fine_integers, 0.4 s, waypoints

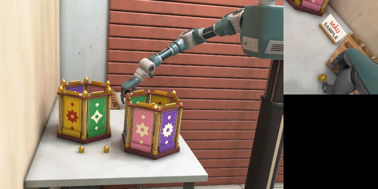R 598 -284 35, 0 -1 -100, 97 23 0, 22, tips 15 21 124, 15 73 125, 7 43 74, -10 40 66, -21 39 59. Base. Camera 793 1193 514, -17 -94 -28, -98 16 7
59783,-28412,3544,19420,24598,-44,2209,1487,2076,12398,1543,7269,12523,666,4301,7400,-1008,4013,6641,-2106,3910,5932,0,0,0

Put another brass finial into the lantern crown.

59826,-28269,3581,19219,24692,-19,2276,1474,2087,12397,1544,7267,12521,666,4304,7412,-1020,3994,6608,-2070,3914,5948,54,-45,5
